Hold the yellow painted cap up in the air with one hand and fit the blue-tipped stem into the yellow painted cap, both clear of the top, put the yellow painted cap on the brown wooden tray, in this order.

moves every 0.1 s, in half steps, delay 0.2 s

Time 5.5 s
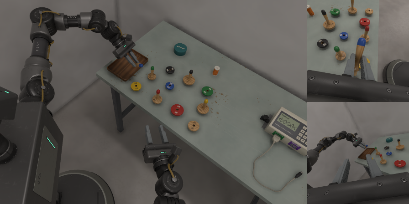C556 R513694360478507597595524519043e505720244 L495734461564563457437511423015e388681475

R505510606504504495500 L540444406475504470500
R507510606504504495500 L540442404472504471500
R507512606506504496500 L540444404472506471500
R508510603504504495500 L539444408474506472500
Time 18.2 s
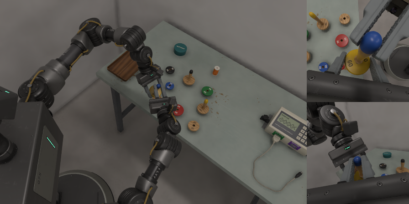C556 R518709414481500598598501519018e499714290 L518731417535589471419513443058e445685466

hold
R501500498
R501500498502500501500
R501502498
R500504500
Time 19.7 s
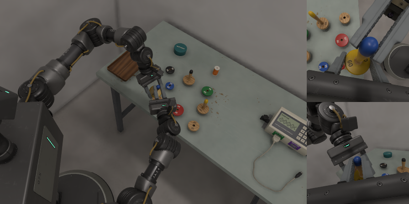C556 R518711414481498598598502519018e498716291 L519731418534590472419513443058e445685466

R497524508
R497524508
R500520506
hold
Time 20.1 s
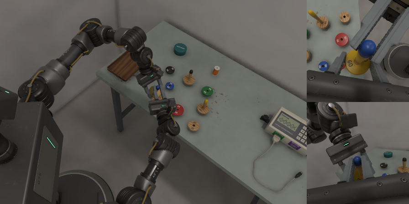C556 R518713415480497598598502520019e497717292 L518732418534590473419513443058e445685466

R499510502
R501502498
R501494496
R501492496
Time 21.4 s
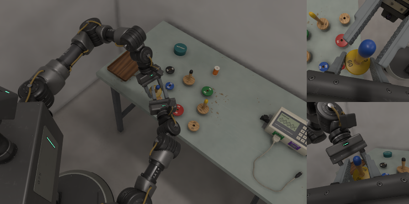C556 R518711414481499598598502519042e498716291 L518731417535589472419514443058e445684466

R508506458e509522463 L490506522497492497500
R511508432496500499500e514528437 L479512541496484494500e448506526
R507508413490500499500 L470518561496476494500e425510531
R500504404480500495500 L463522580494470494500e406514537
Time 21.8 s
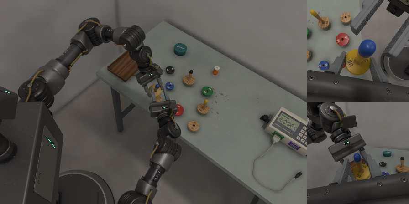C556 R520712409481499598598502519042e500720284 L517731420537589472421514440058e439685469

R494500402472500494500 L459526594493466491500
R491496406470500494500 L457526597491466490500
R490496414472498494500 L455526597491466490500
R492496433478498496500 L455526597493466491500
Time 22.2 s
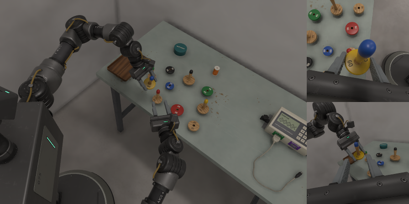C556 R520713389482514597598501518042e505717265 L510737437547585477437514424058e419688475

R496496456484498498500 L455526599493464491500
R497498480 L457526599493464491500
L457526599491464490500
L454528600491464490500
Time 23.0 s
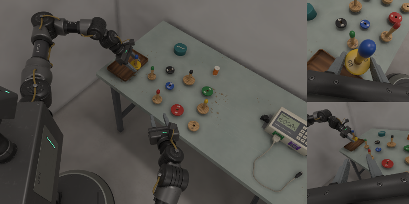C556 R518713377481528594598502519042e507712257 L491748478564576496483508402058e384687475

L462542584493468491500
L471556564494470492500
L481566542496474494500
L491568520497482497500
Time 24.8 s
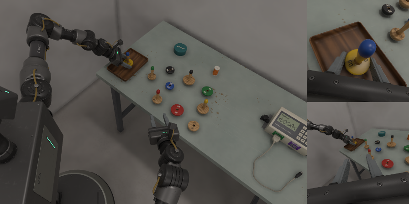C556 R518713377481528594598502519042e507712257 L481771500569571514520500402069e382688475

hold
L492490497
L477474494e467496492
L458456492501500503500e446490485
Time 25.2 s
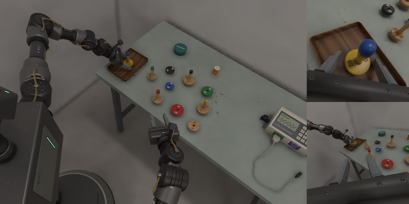C556 R518713377481528594598502519042e507712257 L481771500569571514520500402082e381688474

L443438488
L433426487497502508500
L429422485496500518500
L433422485494500523500
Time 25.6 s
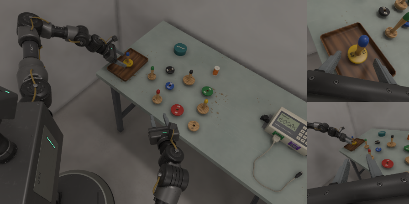C556 R518713377481528594598502519042e507712257 L470759498568572514520500402082e368684470

L435424486495500526500
L446436490494500523500
L460452492495500520500
L476472496e499492497
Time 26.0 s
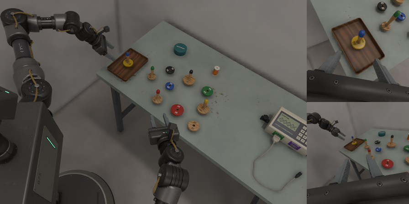C556 R518713377481528594598502519042e507712257 L457744495555583512520500402082e361676466

hold
L500498500499500502500
hold
hold
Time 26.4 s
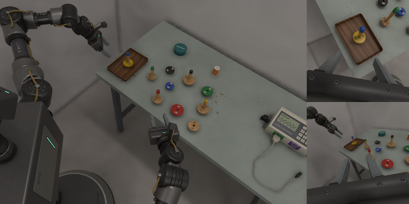C556 R518713377481528594598502519042e507712257 L454741494551585511520500402082e361674466

hold
hold
hold
hold
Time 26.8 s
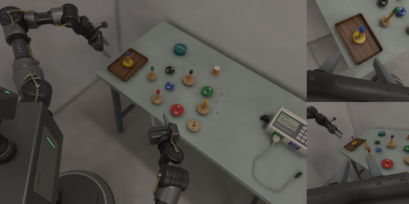C556 R518713377481528594598502519042e507712257 L454741494551585511520500402082e361674466

hold
hold
hold
hold
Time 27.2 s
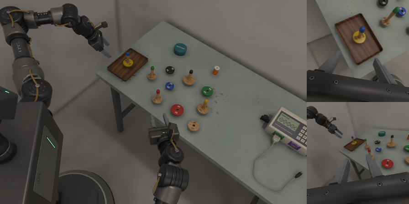C556 R518713377481528594598502519042e507712257 L454741494551586511520500402082e361674466

hold
hold
hold
hold
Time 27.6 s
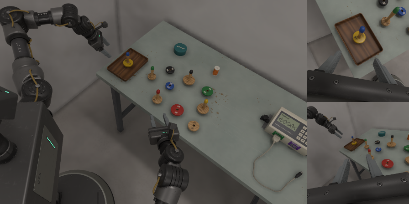C556 R518713377481528594598502519042e507712257 L454741494551586511520500402082e361674466

done
